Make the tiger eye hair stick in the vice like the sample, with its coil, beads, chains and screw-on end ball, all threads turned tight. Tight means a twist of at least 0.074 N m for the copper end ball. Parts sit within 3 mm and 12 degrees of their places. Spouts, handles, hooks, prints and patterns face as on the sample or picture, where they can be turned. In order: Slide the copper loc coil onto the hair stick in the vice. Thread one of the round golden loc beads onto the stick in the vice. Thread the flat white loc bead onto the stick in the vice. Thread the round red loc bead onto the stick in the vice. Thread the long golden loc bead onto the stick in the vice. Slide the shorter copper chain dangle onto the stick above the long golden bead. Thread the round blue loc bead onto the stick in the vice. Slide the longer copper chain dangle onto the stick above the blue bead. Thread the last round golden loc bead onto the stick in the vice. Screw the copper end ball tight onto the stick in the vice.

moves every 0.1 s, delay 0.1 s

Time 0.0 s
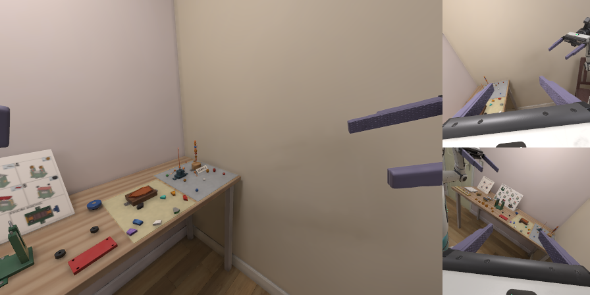C518 R554518307413534536528474592128e627568272 L453502284555525580580511441128e373547224 E477518

hold
R500498500 L500498500
R500491500e500491500 L500491500e500491500
R500483500e500483500 L500483500e500483500
R500477500e500477500 L500477500e500477501
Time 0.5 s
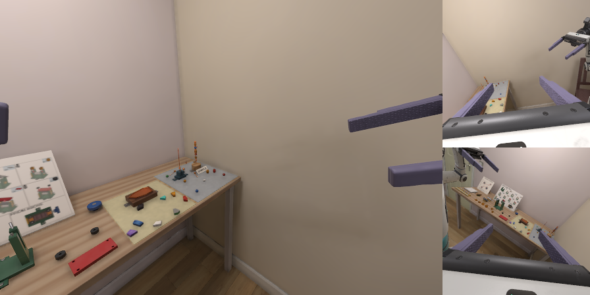C518 R554518307413534536528474592128e627569272 L453502284555525580580511441128e373548224 E477518

R500474500e501473501 L500474500e501474502
R500476500e501476501 L500476500e500477501
R500481500e500481500 L500481500e500481500
R500481500e500482500 L500481500e500482500
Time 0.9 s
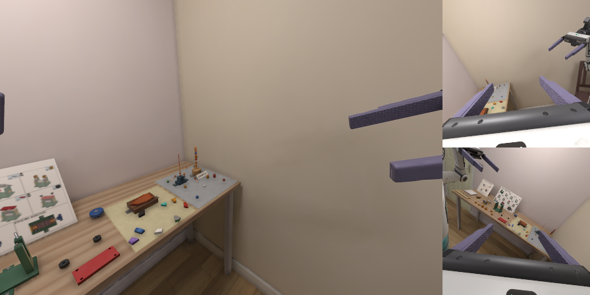C518 R554516307413534536528474592128e627567272 L453500284555525580580511441128e373546225 E477518

R500482500e500482500 L500482500e500482500
R500484500e499484500 L500484500e500484499
R500487500e498488498 L500487500e499486497
L500493500e499492497
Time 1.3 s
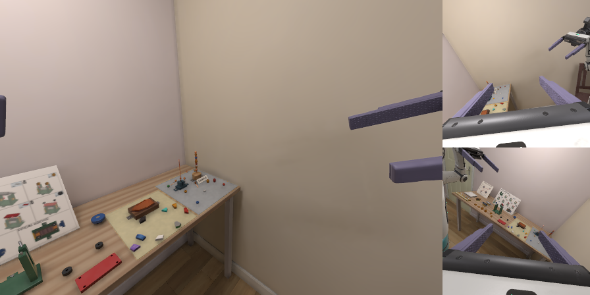C518 R554517307413534536528474592128e627568272 L453501284555525580580511441128e373547225 E477518

R500499500
hold
hold
hold
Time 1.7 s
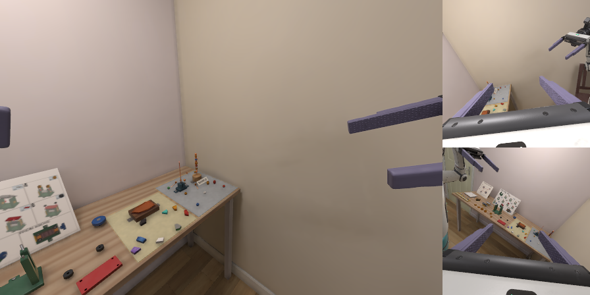C518 R554518307413534536528474592128e627568272 L453502284555525580580511441128e373547224 E477518

hold
B504500498
B511500493
B520500487
B528499481
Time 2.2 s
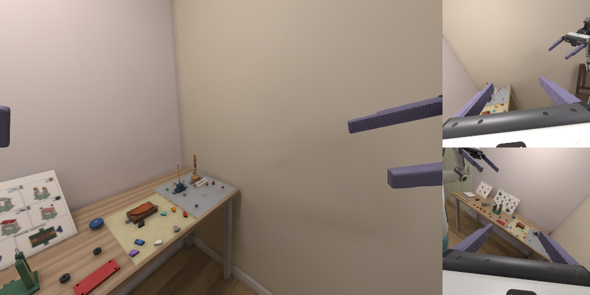C518 R554518307413534537528473592128e627568272 L453502284555525580580511441128e373547223 E477518

B536499477
B544499472
B550499468
B555498464
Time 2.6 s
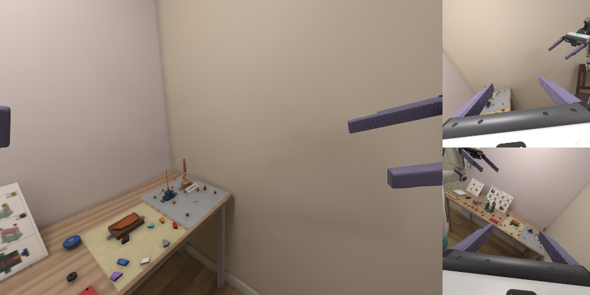C518 R554518307413534537528473592128e627568271 L453502284555525580580511441128e374547220 E477518

R501500500 B560498461
L501500501 B564498458
B567497457
B569497456
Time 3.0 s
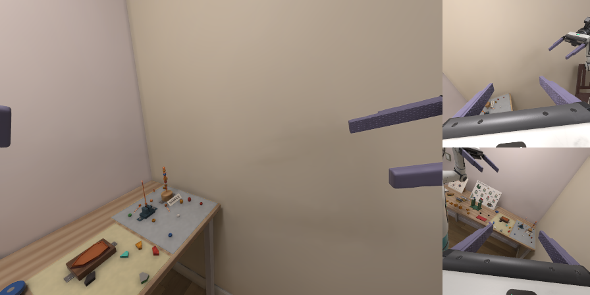C518 R554518307413534537528474592128e627568271 L453502284555525580580511441128e374547219 E477518

B570497455
B569497455
B568497456
B565497457
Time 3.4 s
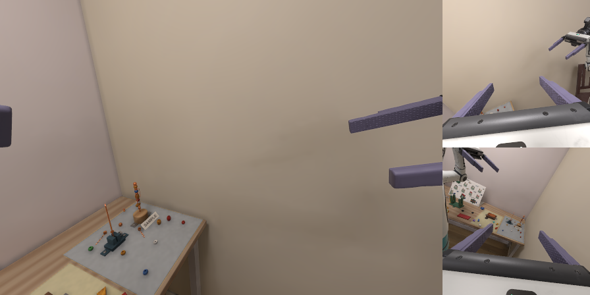C518 R554518307413534537528474592128e627568271 L453502284555525580580511441128e375547218 E477518

B562498459
B557498463
B552498467
B546499470
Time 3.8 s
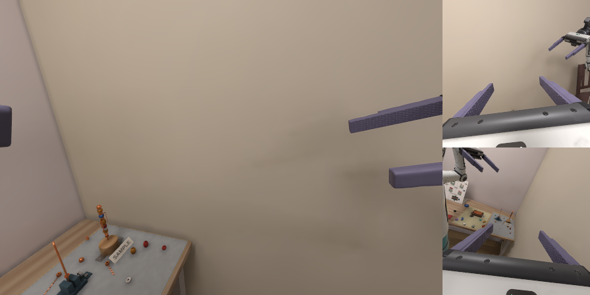C518 R554518307413534536528474592128e627568271 L453502284555525580580511441128e374547220 E477518

B539499474
B532499479
R500500499 B524500485
B515500490
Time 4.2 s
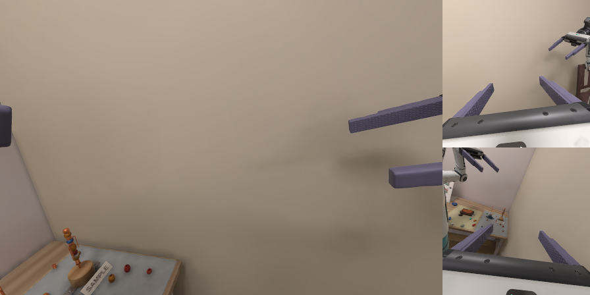C518 R554518307413534536528474592128e627568271 L453502284555525580580511441128e374547222 E477518

L499499498 B506500496
hold
hold
hold
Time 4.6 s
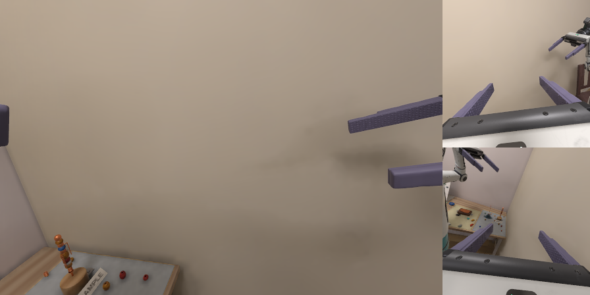C518 R554518307413534536528474592128e627568272 L453502284555525580580511441128e373547224 E477518

hold
hold
hold
E505502
E525512
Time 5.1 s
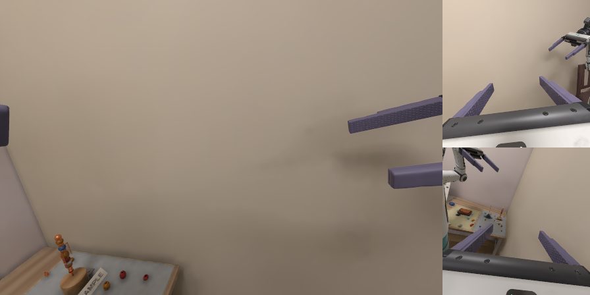C518 R554518307413534536528474592128e627568272 L453502284555525580580511441128e373547224 E477518

E556527
E589544
E616557
E629564
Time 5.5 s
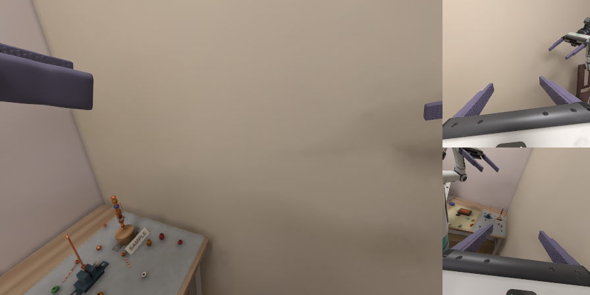C525 R573515291425534557551474582128e634565239 L469499294573525563563511423128e377544257 E492525

E627562
E609553
E577538
hold
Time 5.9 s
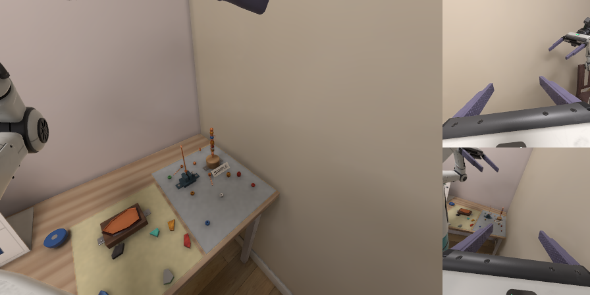C540 R596509248464534587585474546128e623559172 L508493302595525518516511402128e409538316 E522540

hold
hold
hold
hold
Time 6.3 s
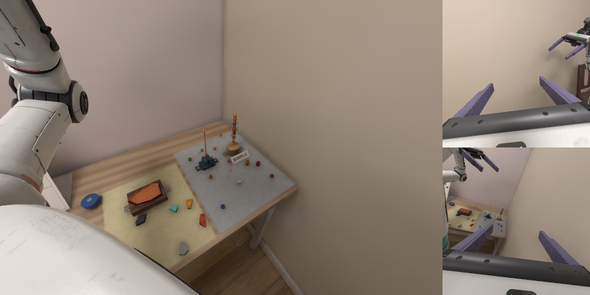C543 R597508238473534590589474537128e617558160 L515492302596525508506511401128e418537325 E528543

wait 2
L499508507500499501460
L497516515500498501460
L496525523499497502460
L495532529499496503500
L494536534499494505460
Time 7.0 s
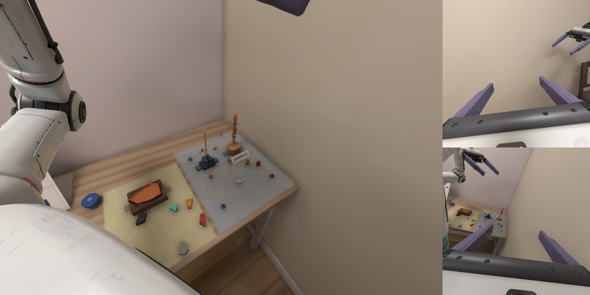C543 R597508238473534590589474537128e617558160 L514498308596527511508511401124e414542323 E528543

L494538536499493506460
L494539537498492506460
L494539537498491507461
L493539537498490508500
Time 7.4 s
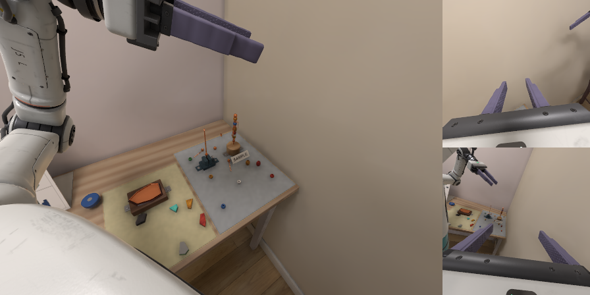C543 R597508238473534590589474537128e617558160 L512515323592534519517509402044e405552318 E528543

L493539538497490508500
L493539538496489508500
L494539538496488508500
L494539538496488508500
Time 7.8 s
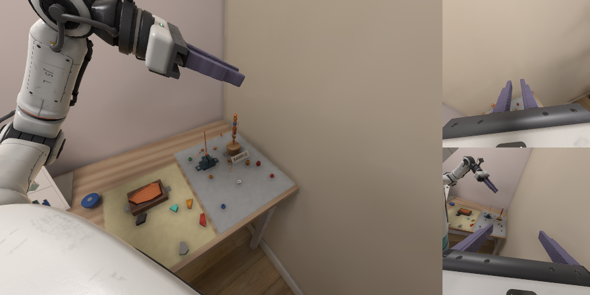C543 R597508238473534590589474537128e617558160 L509532339584546530530508405024e401555314 E528543

L494539538495488508500
L494539537495488508500
L493539537495488508500
L493538537494488507500
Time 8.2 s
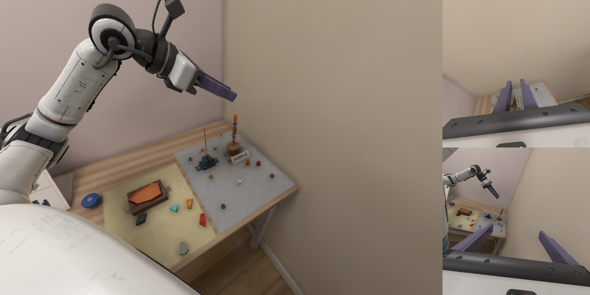C543 R597508238473534590589474537128e617558160 L506549356571557540546506411024e402558314 E528543

L494538537494488507500
L494538537494488507500
L495537537494488507500
L495537536494489506500
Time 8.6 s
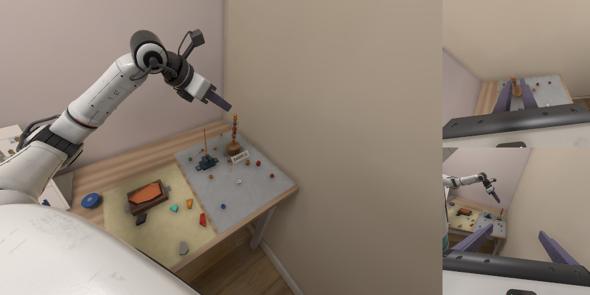C543 R597508238473534590589474537128e617558160 L504566372557568546560503420024e407561316 E528543

L495538536494489505500
L495538536494489505500
L496538535494490505500
L496539533495491504500
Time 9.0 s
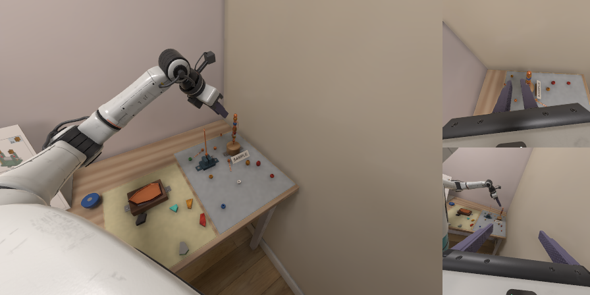C543 R597508238473534590589474537128e617558160 L501583388543578547572502431024e416564319 E528543

L496539533495491503500
L497540532495492503500
L499541530496493502500
L500540525497494502500
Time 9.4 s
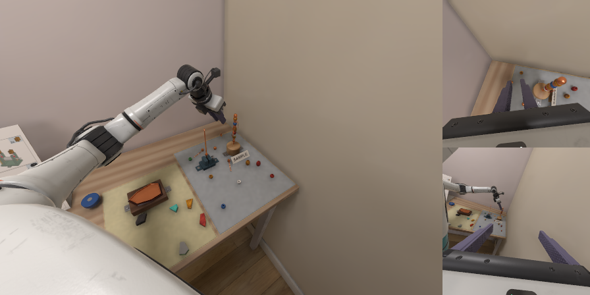C543 R597508238473534590589474537128e617558160 L500601403532584544580500441024e427565322 E528543

L500536520498495501500
L501528514499497500500
L502520508499498500500
L502510503
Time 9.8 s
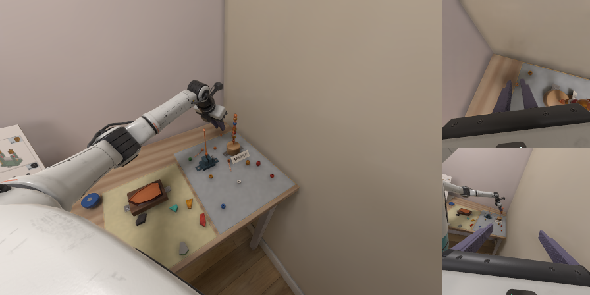C543 R597508238473534590589474537128e617558160 L500617411527587542584500446024e437567323 E528543

hold
hold
hold
L501505501
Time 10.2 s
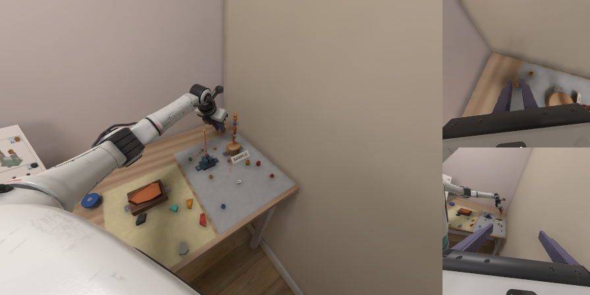C543 R597508238473534590589474537128e617558160 L500619412527587542585499447024e438567323 E528543

L502510502
L503514503
L502514503
L501511502
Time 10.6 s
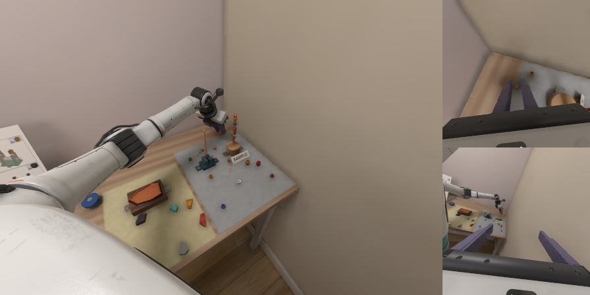C543 R597508238473534590589474537128e617558160 L501623413527587542585499447024e440568323 E528543

L501508501
L501504501501500500500
hold
L499500500
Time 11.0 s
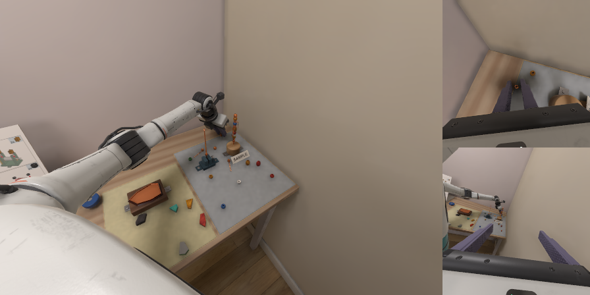C543 R597508238473534590589474537128e617558160 L501627414527586542585500447024e441569323 E528543

L499500500500500500484
L500500500
hold
hold
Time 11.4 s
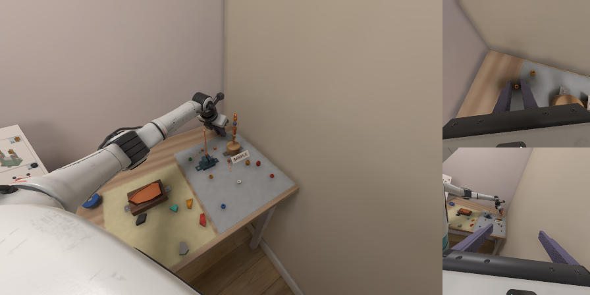C543 R597508238473534590589474537128e617558160 L501627414527586543585500447023e441569323 E528543

hold
hold
L499490497500500500497
L498479493500499500500
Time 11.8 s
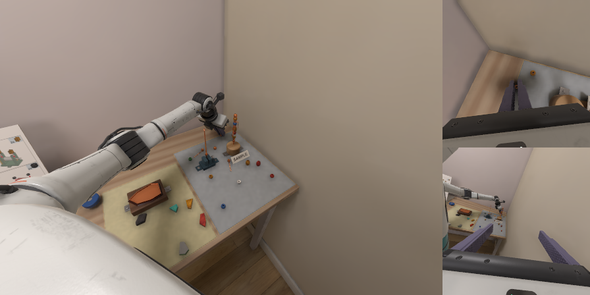C543 R597508238473534590589474537128e617558160 L501626414527586543585500447008e441569322 E528543

L495468486e483499499
L494462478500499500500
L492459472500498500500
L490460468499497500500
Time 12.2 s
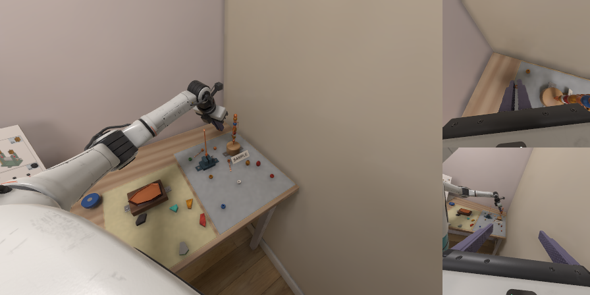C543 R597508238473534590589474537128e617558160 L499612406526586544586500449008e434569322 E528543

L489461465499497500500
L489462463499498500500
L489462462499498500500
L489464462499497500500
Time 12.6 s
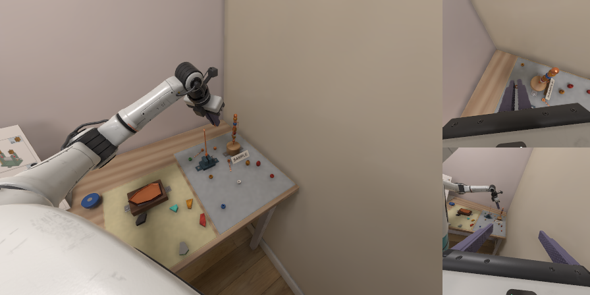C543 R597508238473534590589474537128e617558160 L494595391524586545588500452008e422566321 E528543

L488465461499497500500
L487468460
L487474460499499500500
L488483462499498501500e483487497
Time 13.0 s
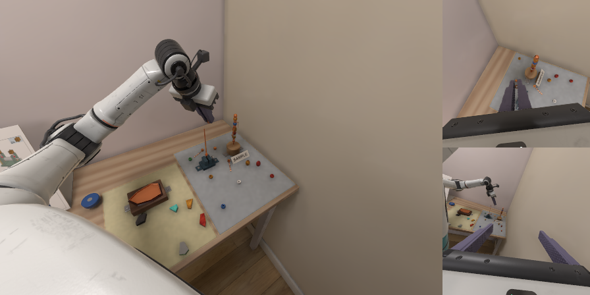C543 R597508238473534590589474537128e617558160 L489580374523586546589500455008e415562319 E528543

L491495471e485490496
L495504481498500500500e489497495
L498506491
hold
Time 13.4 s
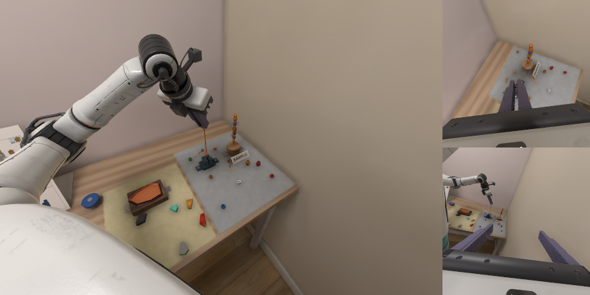C543 R597508238473534590589474537128e617558160 L485578363522586545590500457008e408559317 E528543

hold
hold
L501500502
L502500503
L502501504
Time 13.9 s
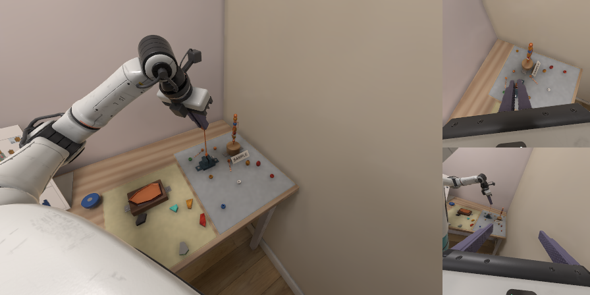C543 R597508238473534590589474537128e617558160 L485579363522587545590500457008e408559317 E528543

L502501505
L502501504
L501502503
L500504502
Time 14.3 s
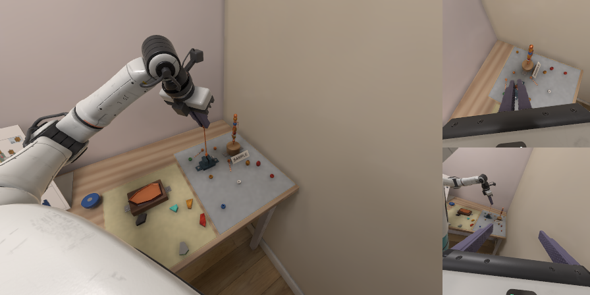C543 R597508238473534590589474537128e617558160 L486579365522587545590500456008e409559318 E528543

L500505501
L500505500
L500505500
hold
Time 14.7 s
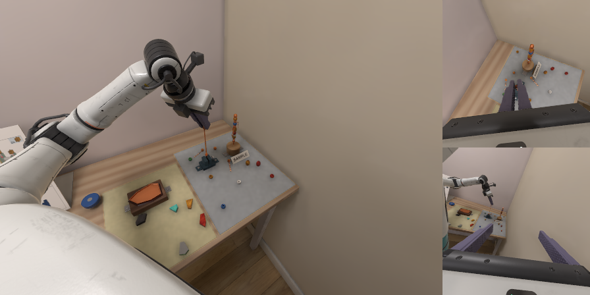C543 R597508238473534590589474537128e617558160 L486581365522587545590500457008e409560317 E528543

L500501500
hold
hold
L500506500
L500513500
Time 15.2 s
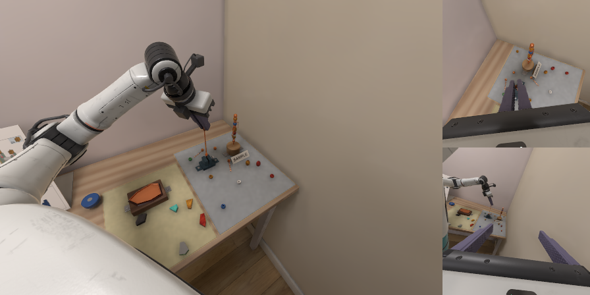C543 R597508238473534590589474537128e617558160 L487582365522587545590500457008e409560317 E528543

L500520500
L500525500
L500527500
L500528500
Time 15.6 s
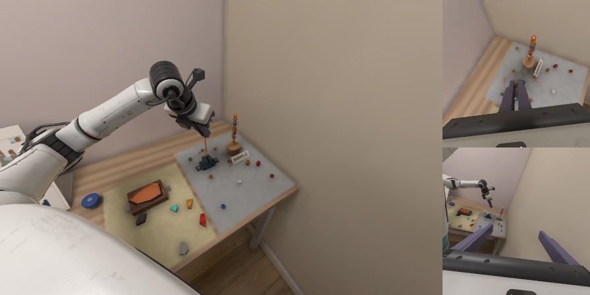C543 R597508238473534590589474537128e617558160 L486591365522587545590500457008e406562315 E528543

L500529500
L500529500
L500526500
L500523500
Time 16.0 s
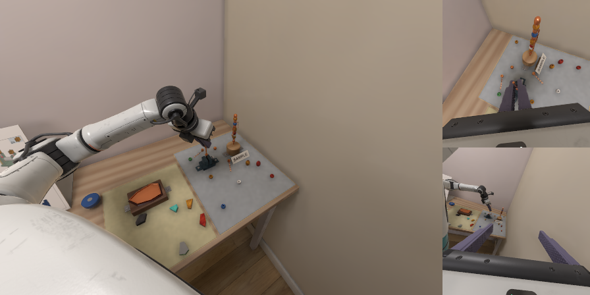C543 R597508238473534590589474537128e617558160 L486604365522587545590500457008e404566311 E528543

L500517500
L500512500500500500514
L500506499
hold
